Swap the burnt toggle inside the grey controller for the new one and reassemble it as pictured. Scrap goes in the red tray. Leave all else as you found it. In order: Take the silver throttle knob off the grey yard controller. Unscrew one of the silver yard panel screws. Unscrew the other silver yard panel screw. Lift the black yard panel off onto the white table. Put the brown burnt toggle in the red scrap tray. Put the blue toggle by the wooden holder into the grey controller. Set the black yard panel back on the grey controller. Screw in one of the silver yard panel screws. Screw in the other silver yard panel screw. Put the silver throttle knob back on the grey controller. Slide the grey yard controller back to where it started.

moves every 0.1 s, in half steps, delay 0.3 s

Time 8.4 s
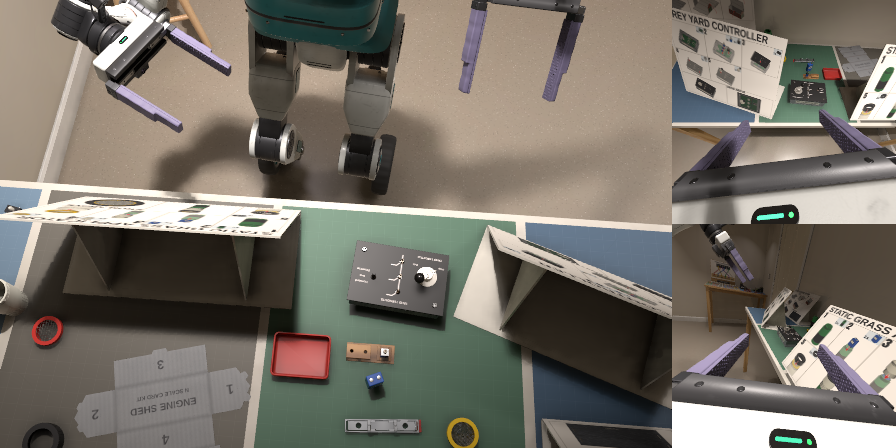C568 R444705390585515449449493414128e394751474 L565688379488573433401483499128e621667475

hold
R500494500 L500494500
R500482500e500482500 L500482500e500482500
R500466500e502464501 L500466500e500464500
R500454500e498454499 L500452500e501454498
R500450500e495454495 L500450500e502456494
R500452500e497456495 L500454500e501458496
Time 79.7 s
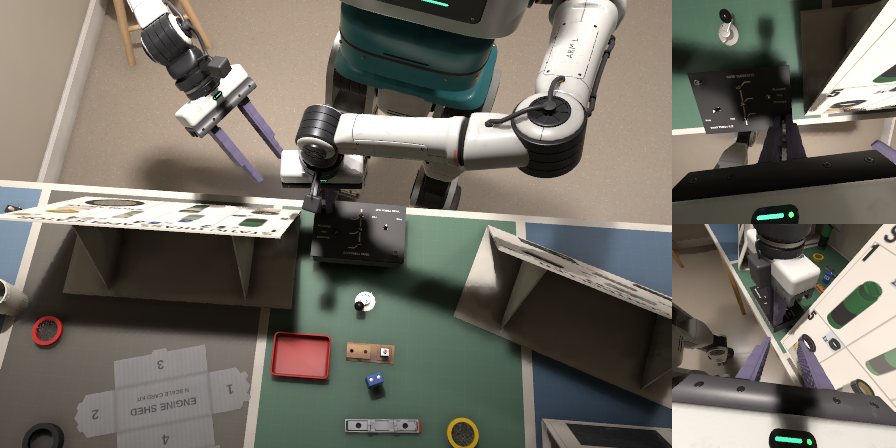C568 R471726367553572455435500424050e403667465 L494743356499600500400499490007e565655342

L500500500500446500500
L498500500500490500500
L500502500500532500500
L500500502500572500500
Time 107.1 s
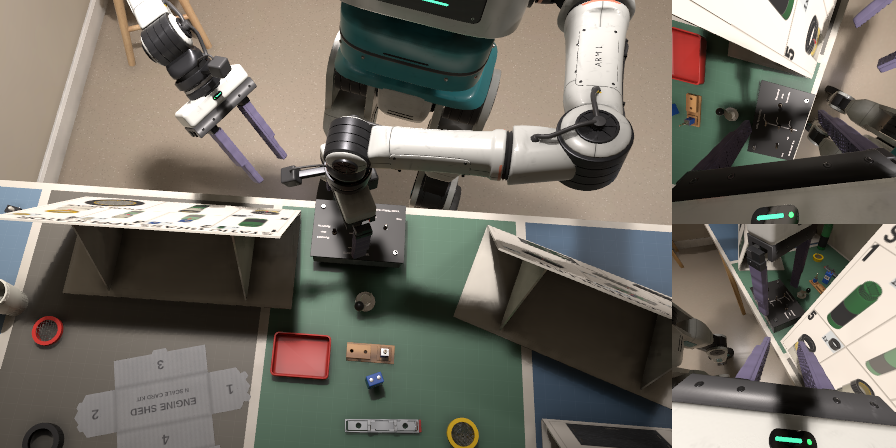C568 R471726367553572455435500424050e403667465 L504735347500600500468500595124e578656338

L500536500
L500532500500500500500
L500520500
L500506502500500500500
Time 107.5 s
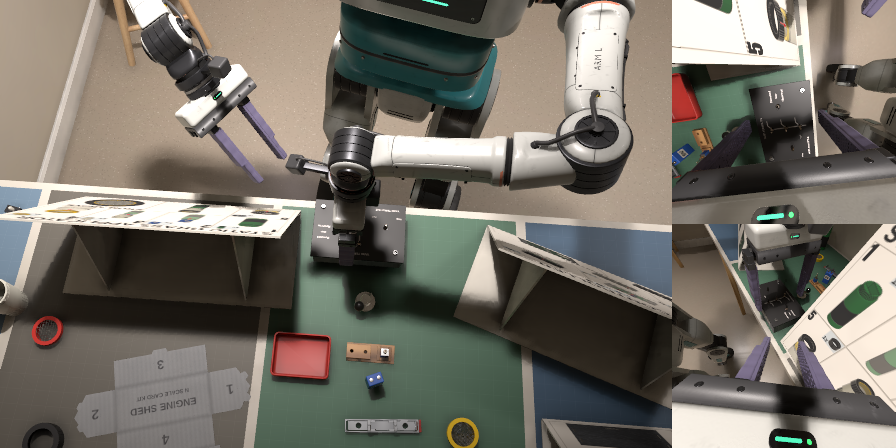C568 R471726367553572455435500424050e403667465 L505741345500600500508500600124e579658338

L500500500
hold
L500500500500500500460
L500500500500500500460
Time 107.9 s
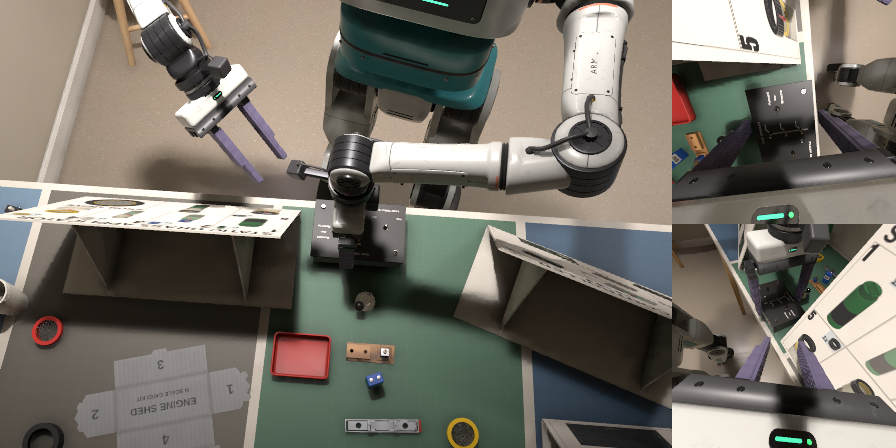C568 R471726367553572455435500424050e403667465 L505745345500600500508500600124e578660338

L500500500500500500460
L500500500500500500460
L500500500500500500490
L500500500500500500490
L500498500500500500490
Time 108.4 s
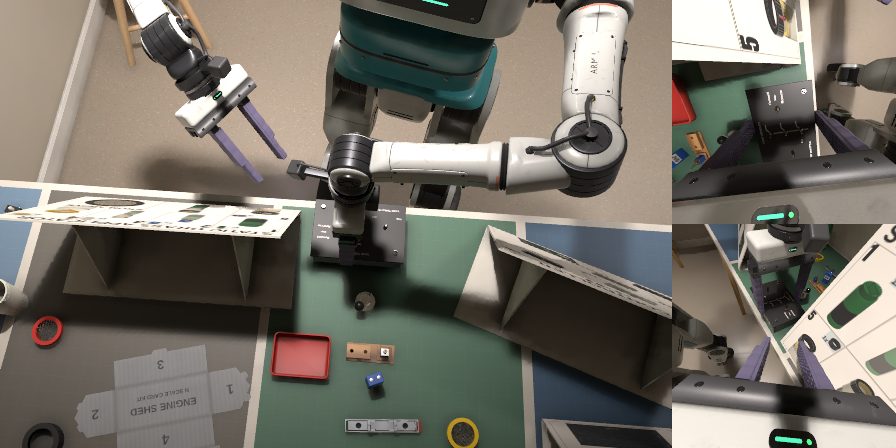C568 R471726367553572455435500424050e403667465 L505745345500600500508500600111e578660338

L500492500
L498484500
L500478500
L500472500
L500468500
L500470500
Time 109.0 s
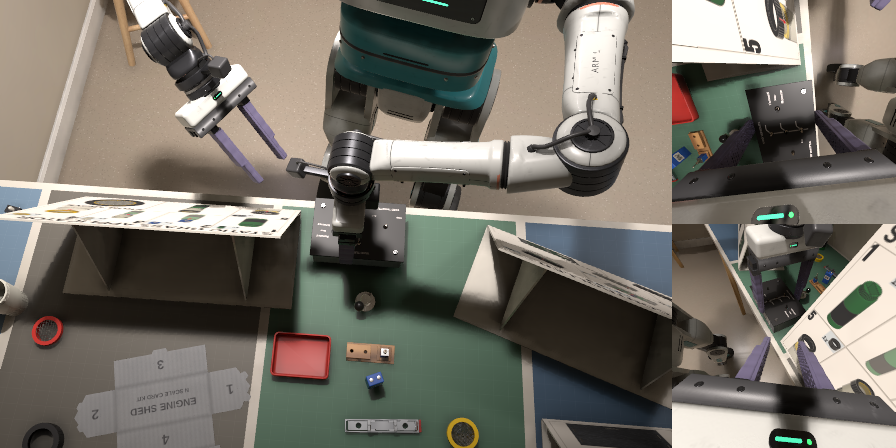C568 R471726367553572455435500424050e403667465 L505743345500600500508500600111e578659338

L500482500
hold
hold
hold
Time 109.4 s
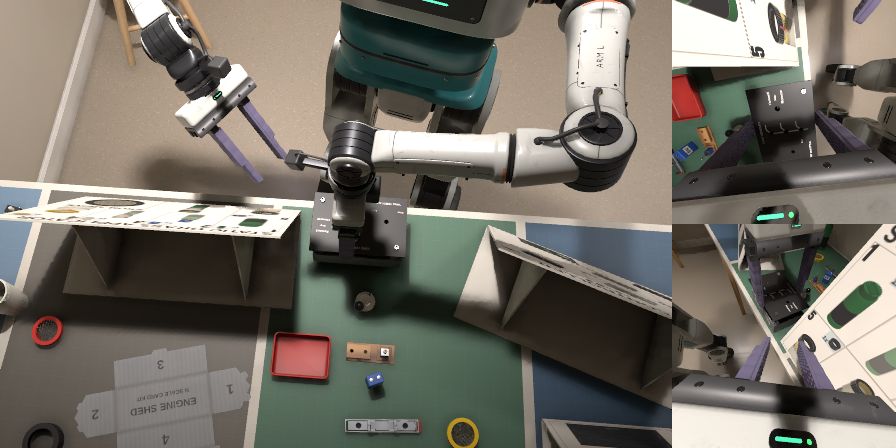C568 R471726367553572455435500424050e403667465 L505736345500600500508500600111e579656338

Le500484502
Le489456508
Le486438514
Le481434519
Le480436523
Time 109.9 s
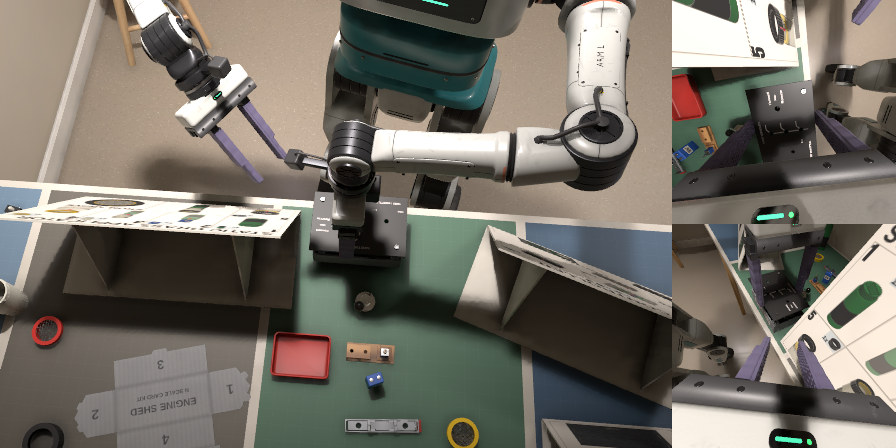C568 R471726367553572455435500424050e403667465 L505736345500600500508500600111e579655338

Le478440525
Le477446527
hold
hold
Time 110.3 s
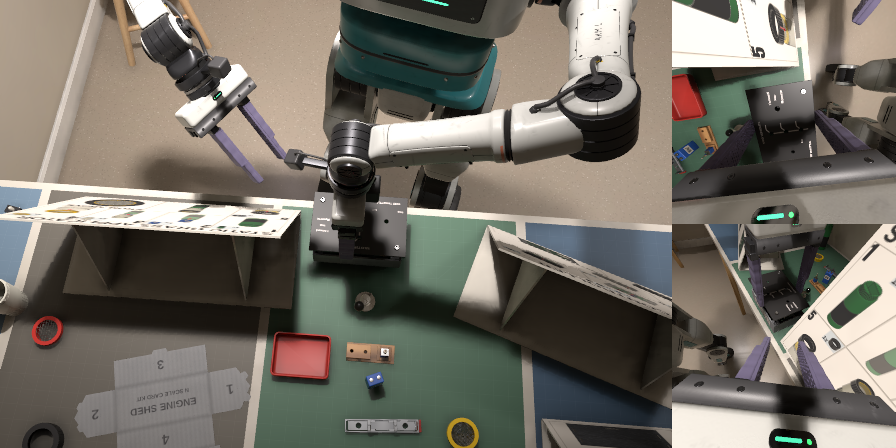C568 R471726367553572455435500424050e403667464 L505736345500600500508500600111e575641342

hold
hold
hold
L511498482500502500500
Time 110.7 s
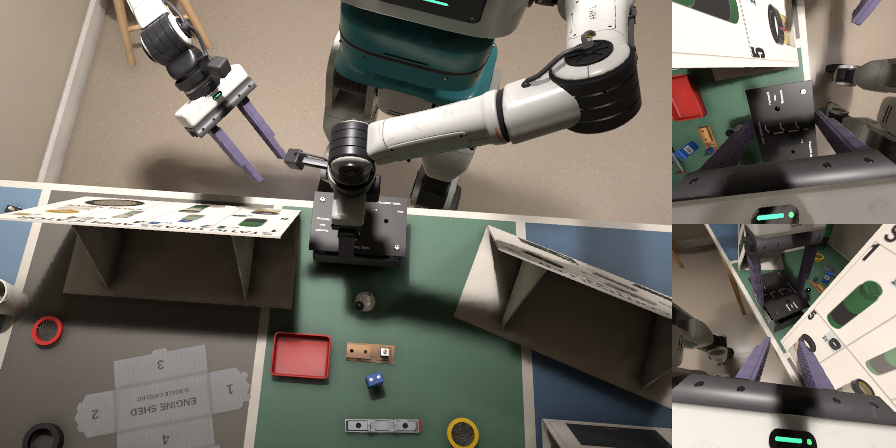C568 R471726367553572455435500424050e403667464 L505736345500600500508500600111e572634346

L521498459500504500500
L530498438500504500500
L539500423500506500500e536508488
L542498414500508500500
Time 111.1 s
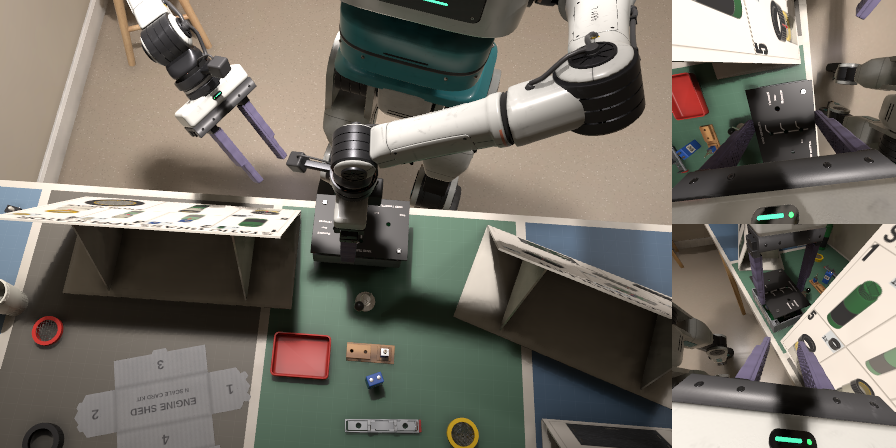C568 R471726367553572455435500424050e403667465 L507736342500600500509500600111e573634345

L543496410498508500500
L547498410498506498500
L547498410500506498500
L551498413500508500500
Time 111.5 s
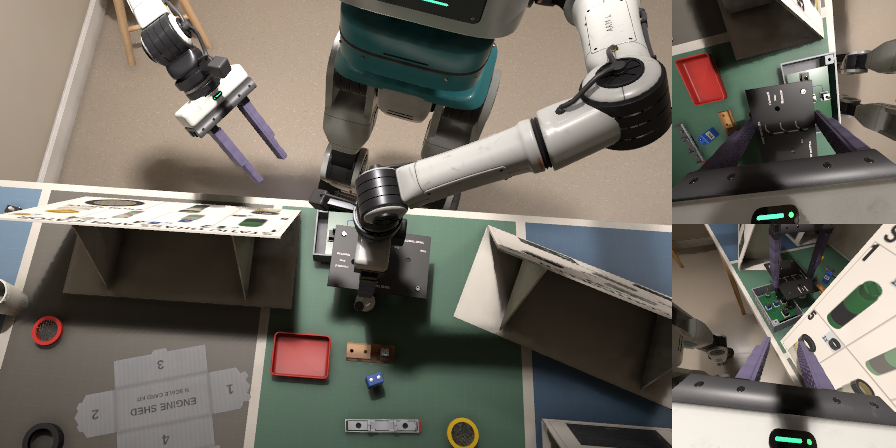C568 R471726367553572455435500424050e403667465 L515736326500600500515500599111e581637342

L556502416498508500500
L561504421498508500500
L567506426498508500500
L570510430498508500500
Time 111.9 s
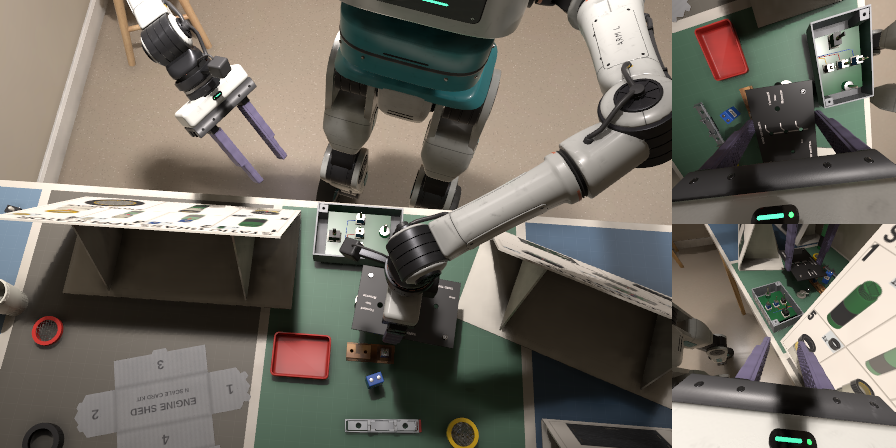C568 R471726367553572455435500424050e403667465 L526736306500600501520499598111e588642339

L567518436498508500500
L547542457
L524562478e493534493
L508560491e487526496
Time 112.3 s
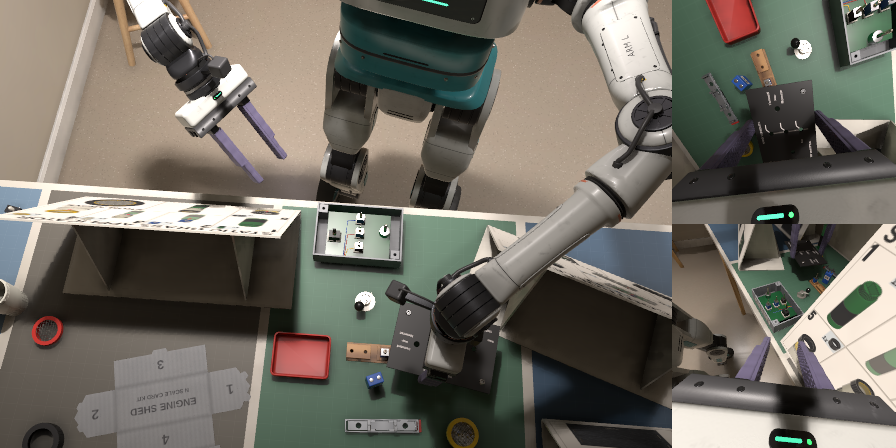C568 R471726367553572455435500424050e403667465 L539737292500600500525500597111e595647338

L500542498
L500530502500500500500
L500524500
L500520500
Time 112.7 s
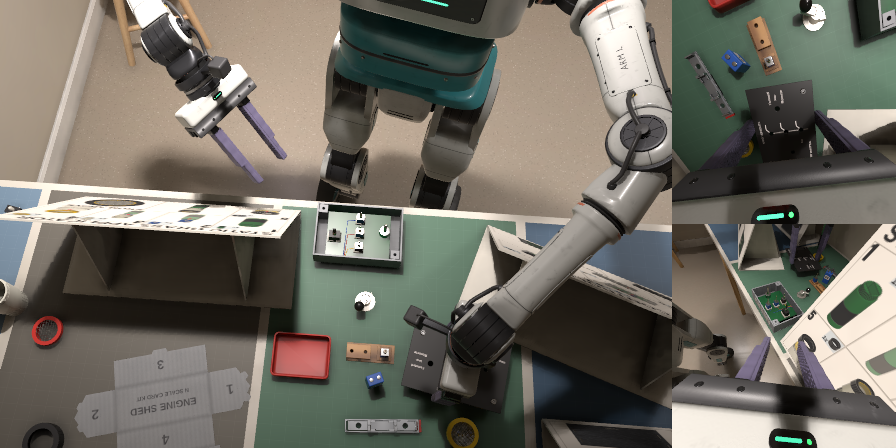C568 R471726367553572455435500424050e403667465 L546748286500600500527500596111e595654337

L500518500500500500513
L500510500
hold
hold
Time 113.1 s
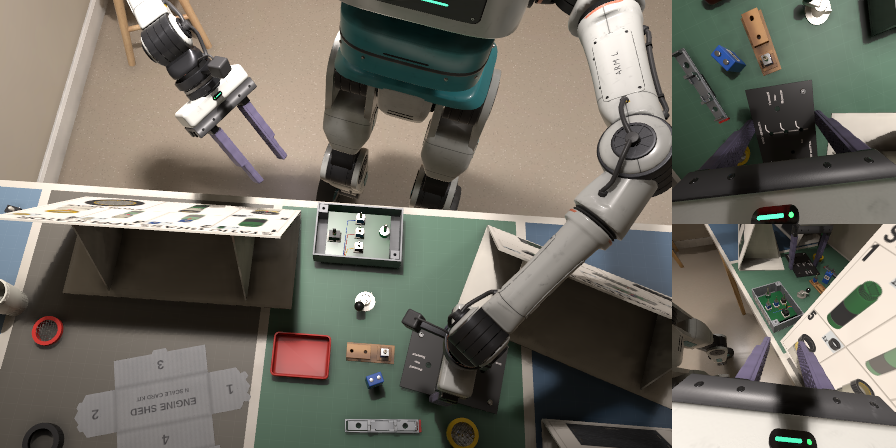C568 R471726367553572455435500424050e403667465 L546755286500600500527500596111e594658336

hold
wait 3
L500478500
L498452502500500500466
L486426510
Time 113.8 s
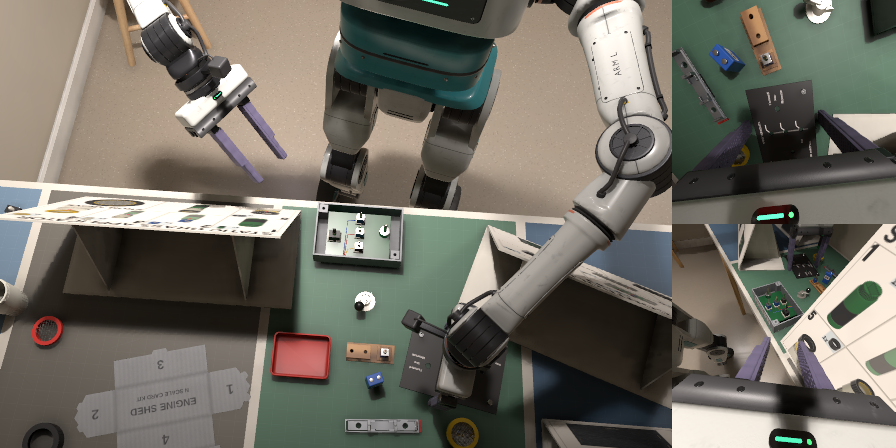C568 R471726367553572455435500424050e403667465 L546755286500600500527500596124e594659336

L470420523500498500500
L447434540500494500500
L428458557502490500500
L426470569502488498500
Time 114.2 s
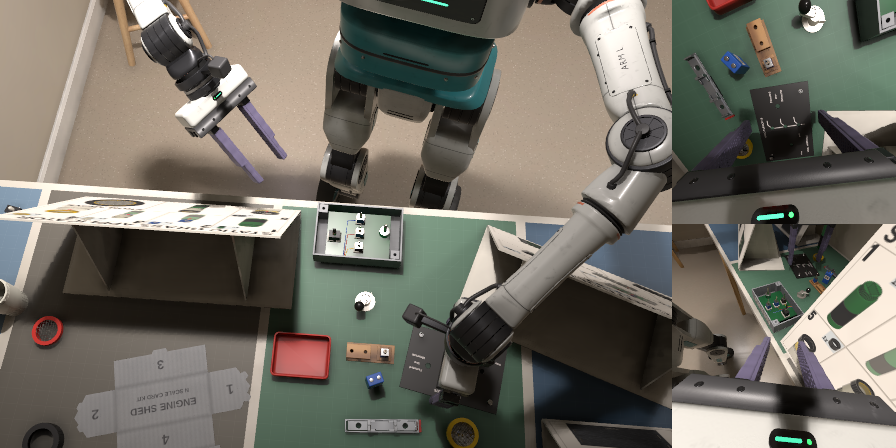C568 R471726367553572455435500424050e403667465 L545746287500600500527500596124e595653337

R502500498502502500474 L431476578500490500500e470464511
R517504495508508501500 L445482588501490508500e498458512
R534508487512516504500 L462488597504492515500e527462510
R552512480517526507500 L478494600503492519500e543472507
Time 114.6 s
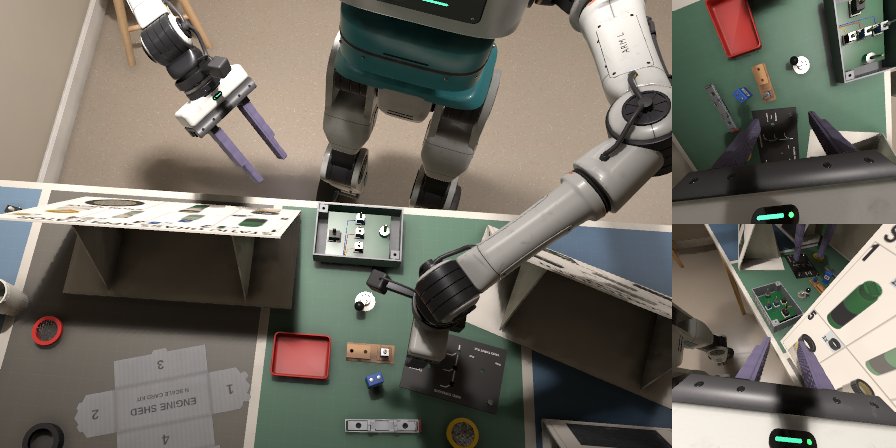C568 R471726367553572455435500424050e403667465 L531735298500600500521500598090e590645339

R563514476521532507500e497520392 L488498599503492519500e545478507
R568516468521538507500 L492502602505494519500e543478509
R569514463521544507500 L494506600505494519500
R568512454519546509500 L496510574506496525500
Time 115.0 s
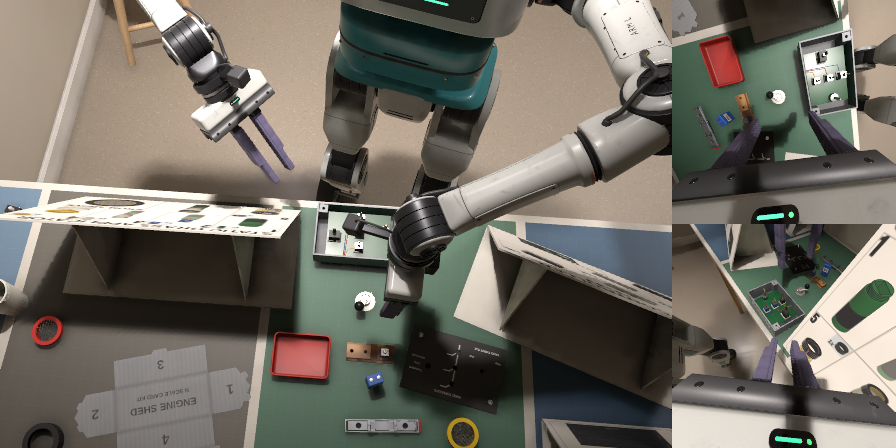C568 R478728365546577456427504432024e402670455 L522732319492600500514501599090e594637341

R563512447517546509500 L498512540507498534500
R558514441517546509500 L499514520506498537500
R555514436515548510500 L499514516506500537500e591560501
R548510439509544509500 L502512514504500535500e584566506
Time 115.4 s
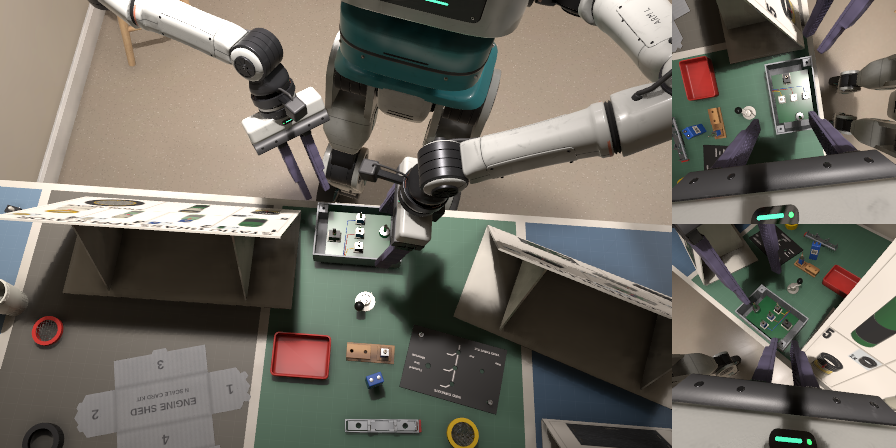C568 R492731357527586457410508458024e408675422 L520733339476597501510501600090e603633343

R543508444507538509500e590496419 L504512511505498533500e575564512
R531506458505530507500e570492444 L502510511502500525500e557554511
R521504473501520504500 L501506506501500516500e537542510
R510504485500510502500 L499502504501500508500
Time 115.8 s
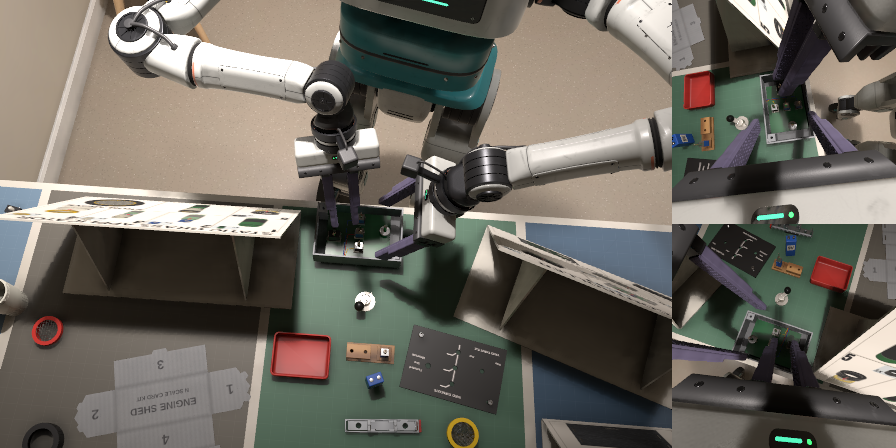C568 R504734343507592461400504492024e429678394 L520736343450587504509500600090e620644344

hold
hold
hold
hold
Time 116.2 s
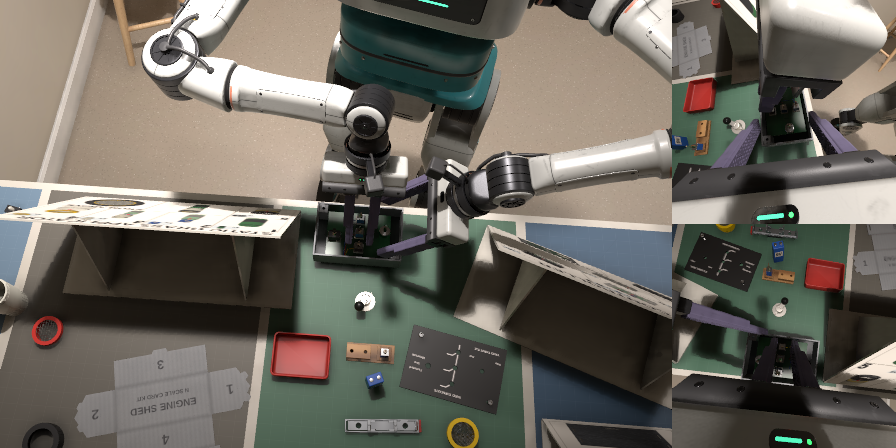C568 R509735337497593463400500508024e441677385 L520738344439579505508500600090e629653346

R500514500 L500518498
R500528498 L500532498502500502500
R500534498 L500532500
R502530500 L502526498500500500500
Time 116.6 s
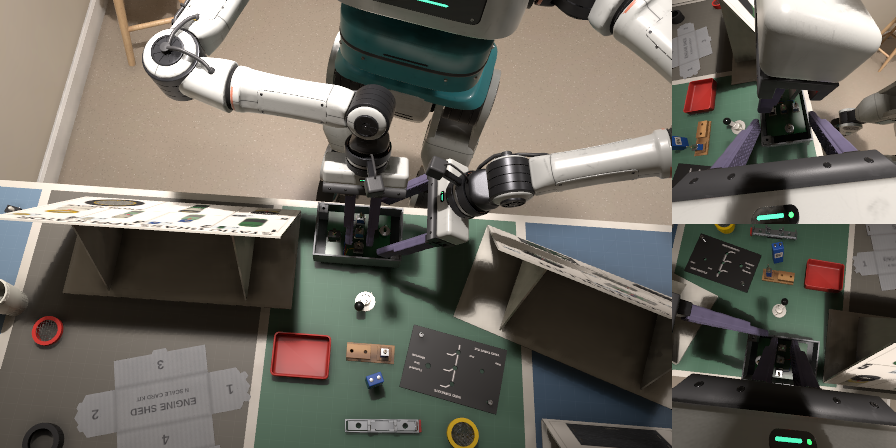C568 R509735337497593463400500508024e441677385 L520737344439579505508500600090e630652346

R502528500 L502520498
R500530500 L506524499
R498528498 L508532499
R498524498 L508538499
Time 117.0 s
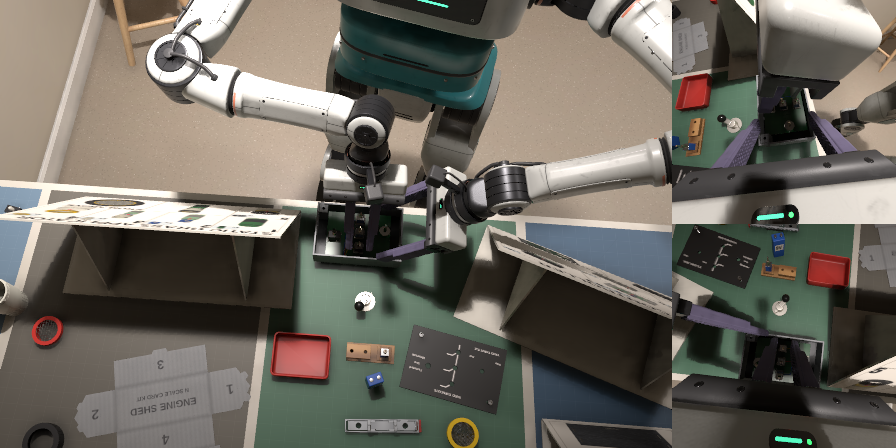C568 R510741336497593463400500508024e441680386 L520743344438578505509500600089e629656345

R498516498 Le495520495
L510538500
hold
R500500498500498500476
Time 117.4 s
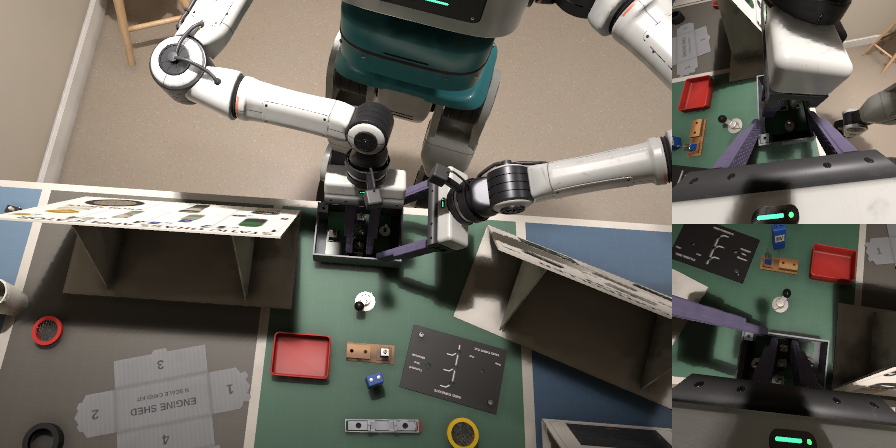C568 R510747337497593462400500508024e441683386 L520743344436577504509502600089e630657345

hold
hold
hold
hold
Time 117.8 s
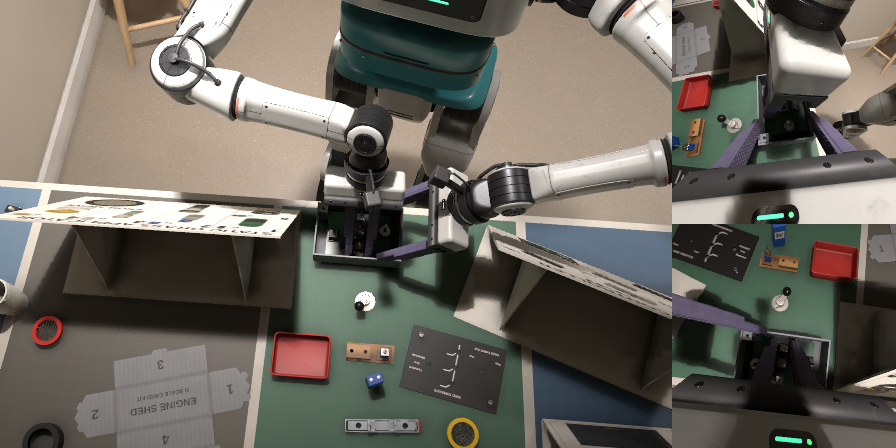C568 R510748337497593463400500508024e441683387 L520743344436576505508501600089e631658345

hold
hold
hold
hold
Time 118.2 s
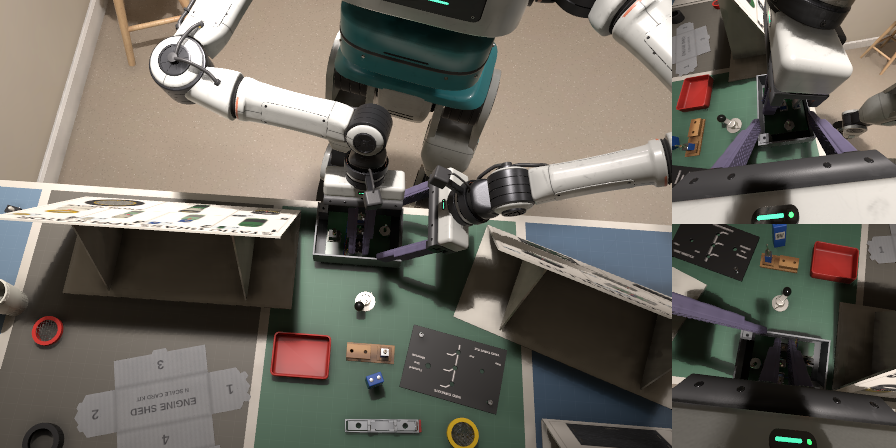C568 R510747337497593462400500508012e441683387 L520743344436576505508500600089e631658346

R501496496
R501490494
R499484494
R499484496
R498482498
R498482498
R499488496
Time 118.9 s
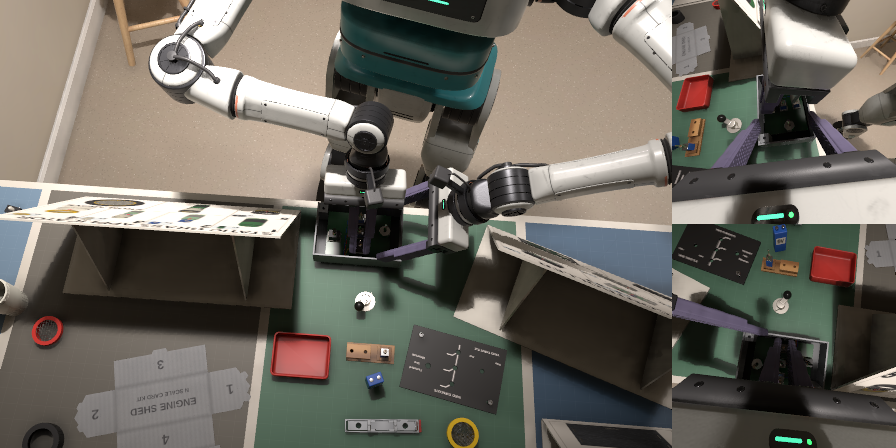C568 R510745336497593462400500507012e441682386 L520743344436576505508500600089e631658346

hold
hold
hold
hold
